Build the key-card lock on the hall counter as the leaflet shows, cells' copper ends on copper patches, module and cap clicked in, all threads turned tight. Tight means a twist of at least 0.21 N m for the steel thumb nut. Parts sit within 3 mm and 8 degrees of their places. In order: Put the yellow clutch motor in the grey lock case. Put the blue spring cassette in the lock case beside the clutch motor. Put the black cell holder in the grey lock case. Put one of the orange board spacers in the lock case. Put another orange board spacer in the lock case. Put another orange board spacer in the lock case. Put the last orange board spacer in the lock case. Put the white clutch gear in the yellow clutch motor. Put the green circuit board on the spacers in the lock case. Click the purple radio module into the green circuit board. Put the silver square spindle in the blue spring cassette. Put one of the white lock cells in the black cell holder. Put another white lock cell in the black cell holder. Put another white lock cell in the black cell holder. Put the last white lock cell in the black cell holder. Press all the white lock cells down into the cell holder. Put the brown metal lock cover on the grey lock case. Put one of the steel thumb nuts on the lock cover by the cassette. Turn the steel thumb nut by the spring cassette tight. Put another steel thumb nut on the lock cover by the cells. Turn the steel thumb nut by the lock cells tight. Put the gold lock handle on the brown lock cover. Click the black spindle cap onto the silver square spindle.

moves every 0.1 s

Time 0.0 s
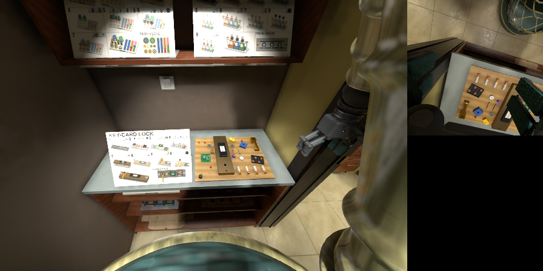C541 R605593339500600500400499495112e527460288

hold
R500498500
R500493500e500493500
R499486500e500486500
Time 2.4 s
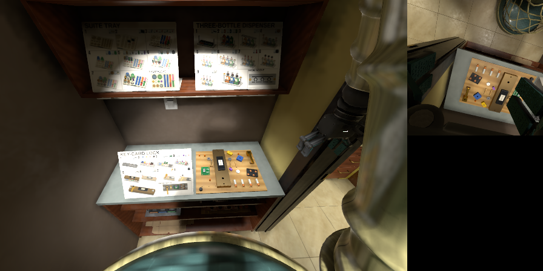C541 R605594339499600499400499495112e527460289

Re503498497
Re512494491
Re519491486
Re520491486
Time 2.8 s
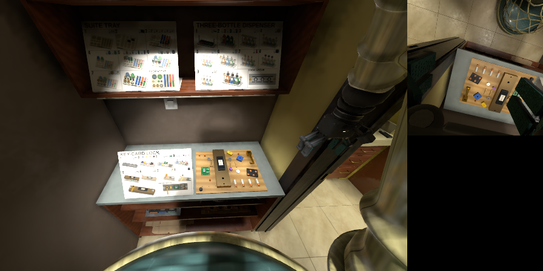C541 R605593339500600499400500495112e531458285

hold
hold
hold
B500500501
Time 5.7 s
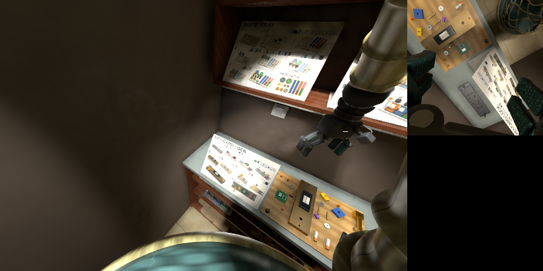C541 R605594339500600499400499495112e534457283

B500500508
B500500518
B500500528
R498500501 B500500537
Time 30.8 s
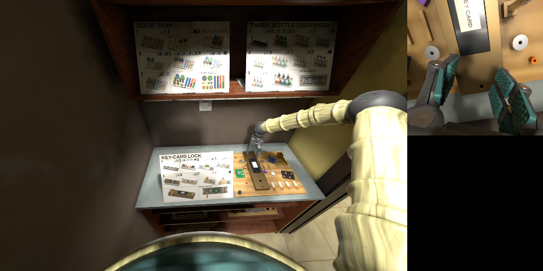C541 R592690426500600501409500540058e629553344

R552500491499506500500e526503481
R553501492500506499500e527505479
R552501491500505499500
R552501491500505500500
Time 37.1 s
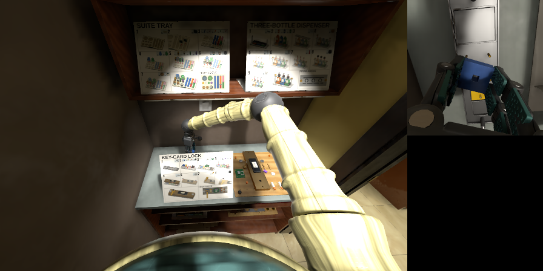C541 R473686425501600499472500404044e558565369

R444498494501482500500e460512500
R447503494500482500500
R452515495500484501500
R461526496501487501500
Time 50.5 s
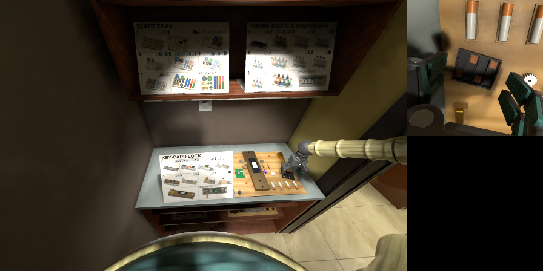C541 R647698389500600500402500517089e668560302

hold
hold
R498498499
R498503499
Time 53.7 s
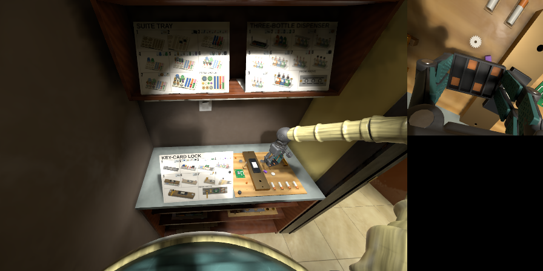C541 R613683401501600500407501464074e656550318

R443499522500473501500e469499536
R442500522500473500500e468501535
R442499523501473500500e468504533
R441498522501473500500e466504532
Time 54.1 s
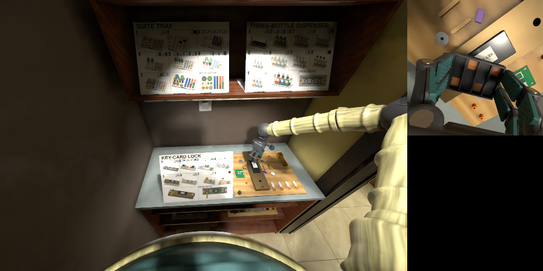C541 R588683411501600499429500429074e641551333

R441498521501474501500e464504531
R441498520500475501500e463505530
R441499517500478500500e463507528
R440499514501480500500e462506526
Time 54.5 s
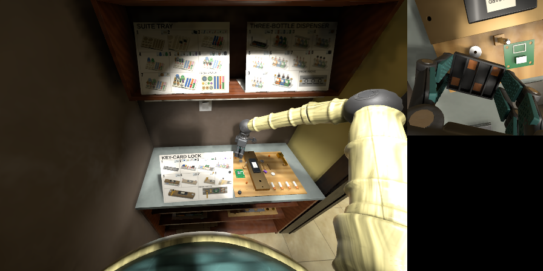C541 R562682420501600499460500408074e625553347

R439499510501483500500e461505524
R438498507500486500500e460503522
R438498504500488500500e459504521
R438499503500489501500e460503518
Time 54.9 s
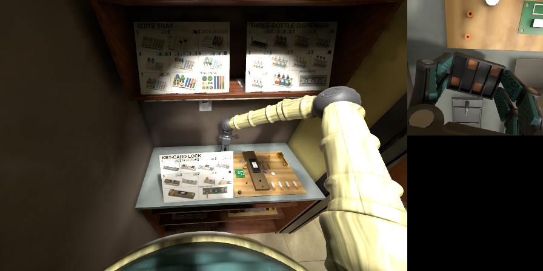C541 R535682423501600500482500402074e607555357

R439500502500490501500e459505517
R438499502501490500500e457506516
R438503503501490500500e455509515
R442511502500491500500e455516514
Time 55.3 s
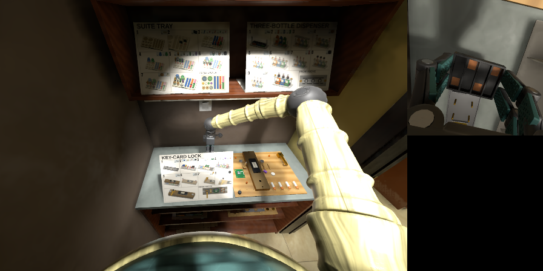C541 R508682424501600500498500400074e588558364

R456528502500493500500e461525512
R472541501501496501500e471530509
R488540501501498501500e484528505
R498530500
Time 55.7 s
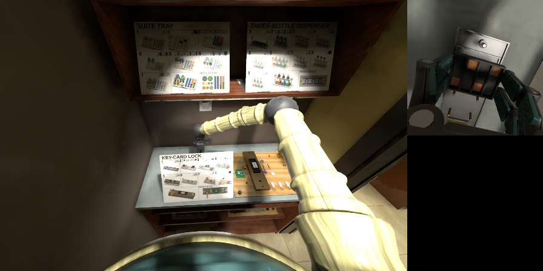C541 R494697424501600500506499400074e574570368

R501515500
hold
hold
hold
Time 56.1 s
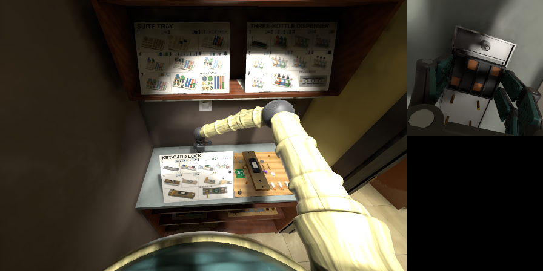C541 R494701425501600500505500400074e573572369

hold
hold
R500500499
R501500499
R501500500
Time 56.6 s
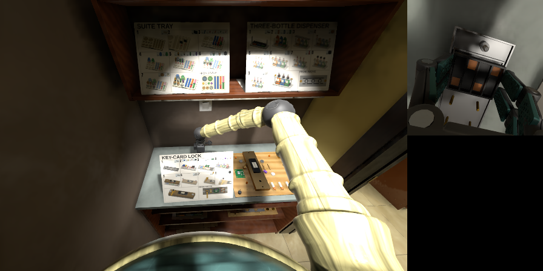C541 R495701425501600500505500400074e574572369

hold
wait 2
R499500500
R500502500
R500503501500500501500
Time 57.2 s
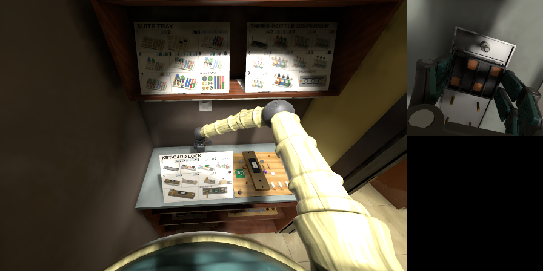C541 R495702425501600500505500400074e573572369

R500503500
R500502500
R499502500
R499502500
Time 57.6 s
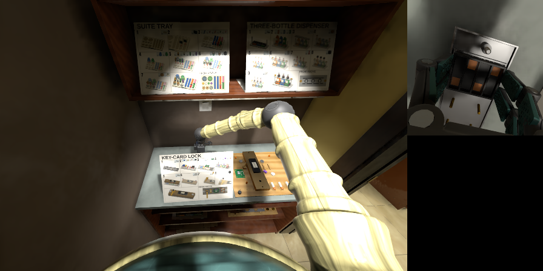C541 R495703425500600500505500400074e573574369

R500503499
R500503500
R500503500
hold
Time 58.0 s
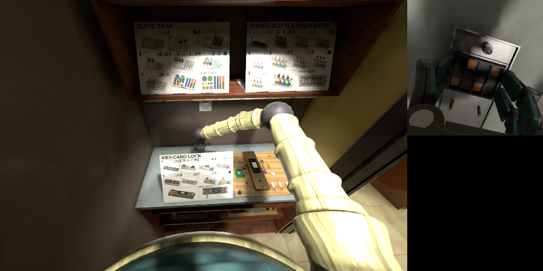C541 R494704425500600500505500400074e573574369

hold
hold
R500500500500500500510
R500500500500500500505
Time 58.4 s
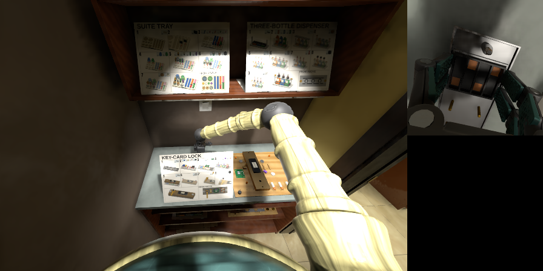C541 R495704425500600500505500400082e573574369

hold
hold
hold
hold
R501488499
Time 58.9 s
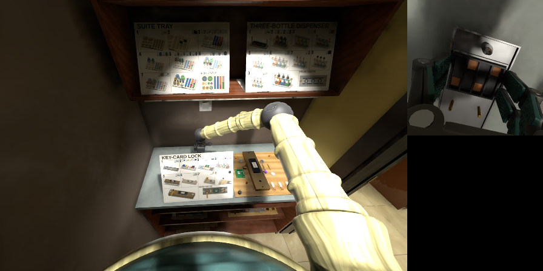C541 R495704425500600500505500400080e573574369

R504475500e510484498
R515466501e519478496
R528468500500500500460e528476493
R540478501500500500460e535482491
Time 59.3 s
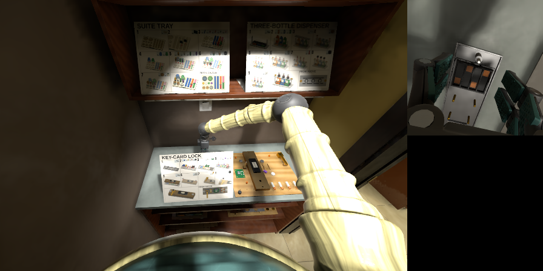C541 R503690425500600501505501400070e581565367

R548491502499500500460e538492490
R551499502499500500467e538497489
R552501502e536499489
R551500502e534498488
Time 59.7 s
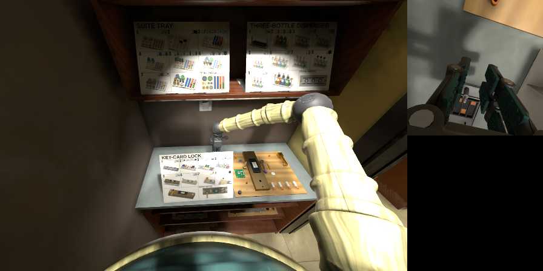C541 R526690426500600500505500400026e598563362

R550500502500500499500e533499487
R548503502e530503488
R545507502
R531514501
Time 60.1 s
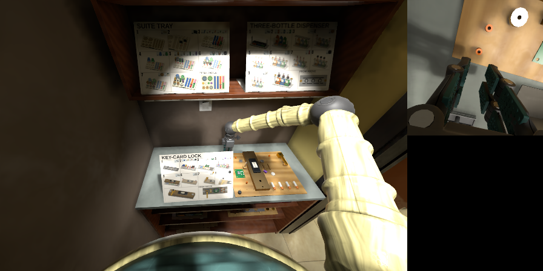C541 R546692427500600500505500400026e611563356

R513518500
R503512500
hold
hold
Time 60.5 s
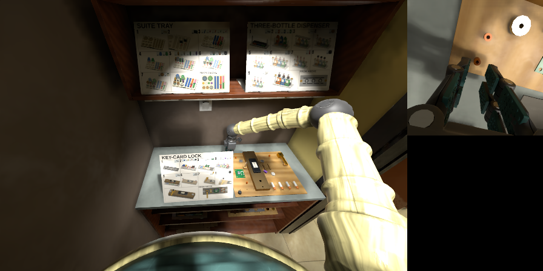C541 R548696427500600500506500400026e612565356

R500500499
hold
hold
R498500500
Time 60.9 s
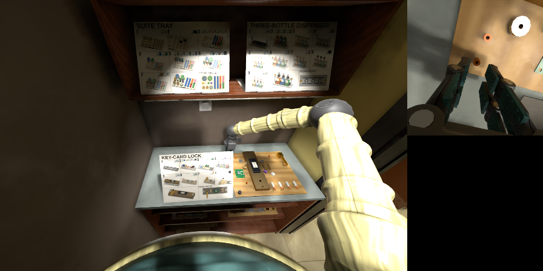C541 R548696427500600500506500400026e612565356

hold
hold
hold
R499507501
R499514501
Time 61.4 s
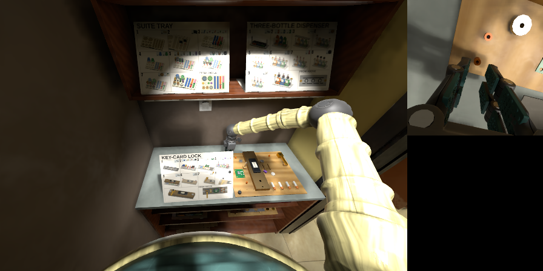C541 R548697427500600500505500400026e611566357

R499516500e498513502
R499513500
R500507499
hold
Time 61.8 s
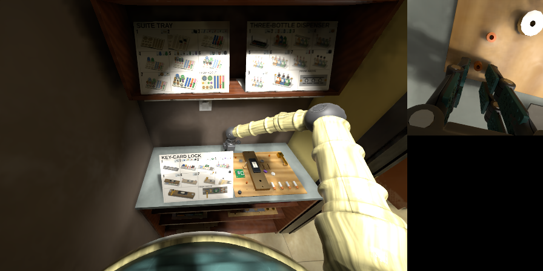C541 R548703427500600500506500400026e610570358

R499499500
hold
hold
R500500500
hold
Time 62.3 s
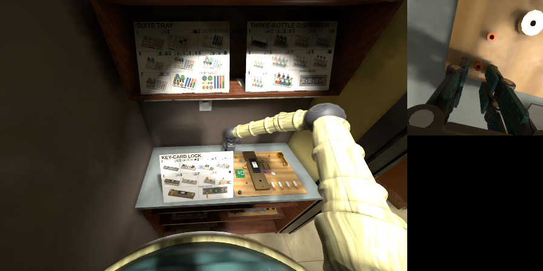C541 R548703428500600500506500400026e610570358

R501499500
hold
hold
hold
R499500499500500500480
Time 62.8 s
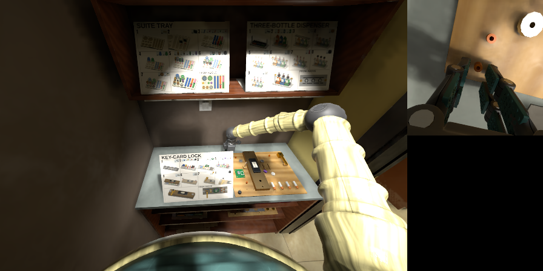C541 R548703428500600500505500400026e610570358

hold
hold
hold
hold
hold
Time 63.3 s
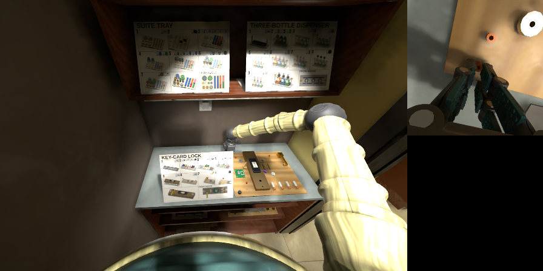C541 R548703428500600500505500400011e610570358

R498488500
R494476500
R482469500
R469471500e488485504
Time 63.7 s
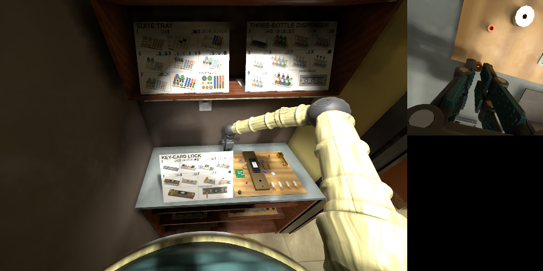C541 R542693428500600500505500400011e609564358

R458480502e478493509
R452491502e470498512
R450497502e466502513
R450496502e465501512
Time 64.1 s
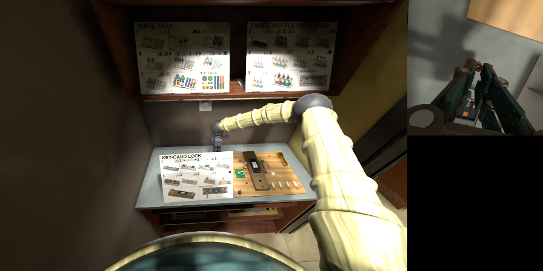C541 R525689428501600500506500400011e598563362

R450495501e464500511
R449496501e462503511
R449497502e464505509
R450498501e463505508
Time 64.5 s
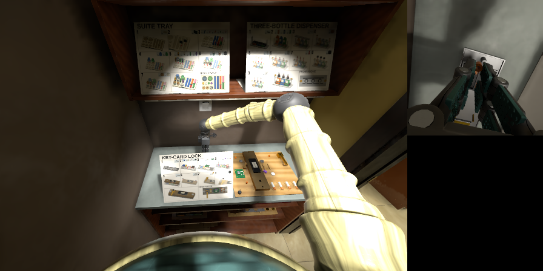C541 R500688429501600500506500400011e582564367

R450497501e462505507
R450498502e461508506
R455507501
R462518500
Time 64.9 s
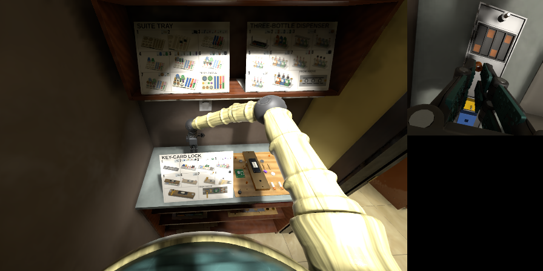C541 R480689430501600499506499400011e564568369

R478523501
R491521501
R498512500
hold
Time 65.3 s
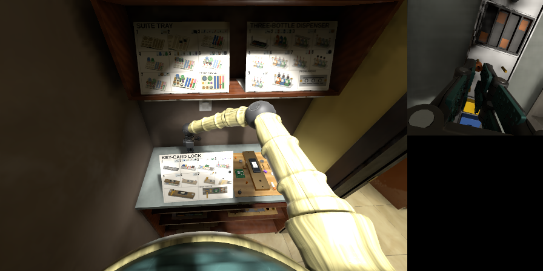C541 R475697430500600500506500400011e557574370

hold
hold
hold
R501501500
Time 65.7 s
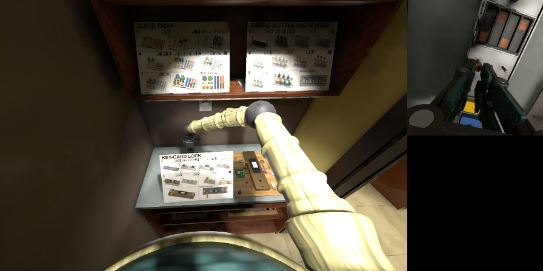C541 R475696430500600500506500400011e557574370

R500502499
R500504499
R500505500e501506500
R500505500e502507500
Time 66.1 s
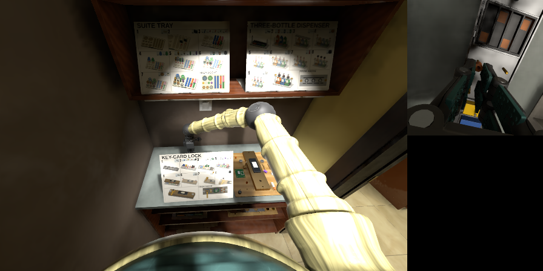C541 R476698430501600500505500400011e557575370

R500505500
R500505500
R499506499
R499505500
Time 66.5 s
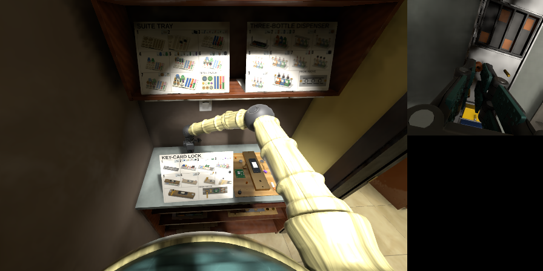C541 R475701430500600500505500400011e557578370

R500504500
R500504499
R500503499
R500503500
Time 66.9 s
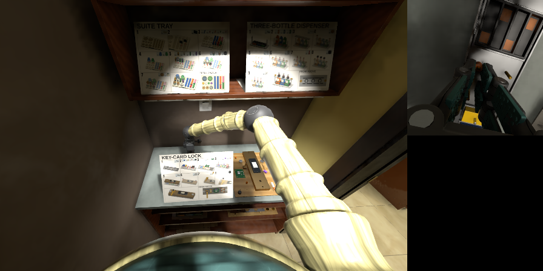C541 R475703430500600500505500400011e556579370

R500503500
hold
hold
hold
R500500500500500500510
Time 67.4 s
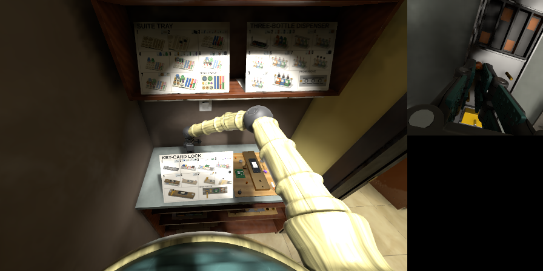C541 R475703430500600500505500400011e556579370

R500500500500500500506
hold
hold
hold
hold
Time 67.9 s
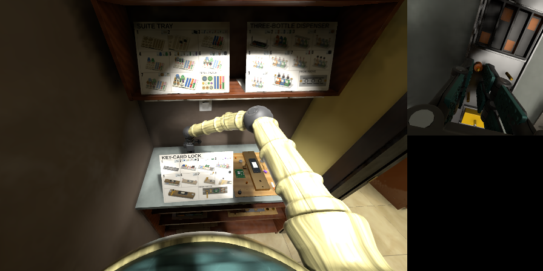C541 R475703430500600500505500400017e556579370

R501486500
R504472499
R518466499e522474499
R534470498500500500509e536476497
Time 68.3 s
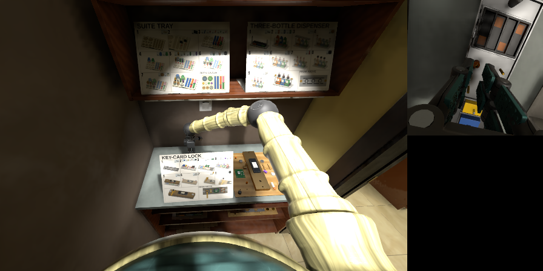C541 R479694430501600500506500400017e561572370

R547482499e544482495
R554494498e544488494
R555500498e542492493
R555501497e543494491
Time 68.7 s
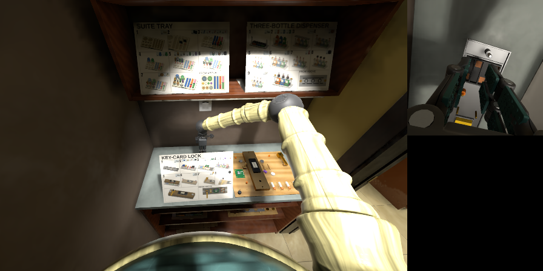C541 R501690429500600500505500400026e580565367

R555499498e542496490
R555499498e541495488
R555501497e540497487
R555500498e540496485
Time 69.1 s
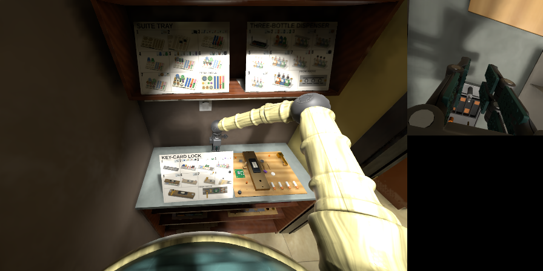C541 R525689428500600500506500400026e598563362

R555499498e537496485
R555500498e536498484
R554503497e534501484
R550506498e529504486
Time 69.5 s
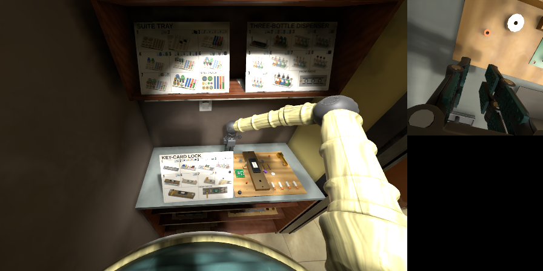C541 R549690427500600500506500400026e615562355

R533514499e517509492
R516520500
R505514500
R500504500
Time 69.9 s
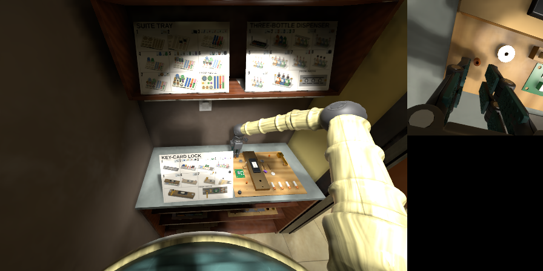C541 R559696427500600500506500400026e619566352

hold
hold
hold
hold
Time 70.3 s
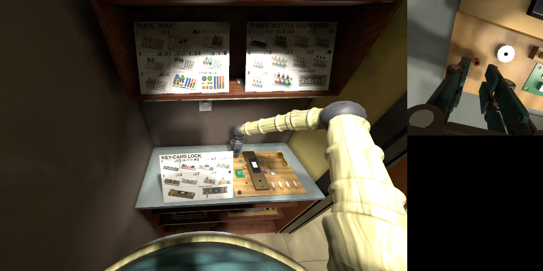C541 R559696427500600500506500400026e619565353

R498499500
hold
hold
R499500500
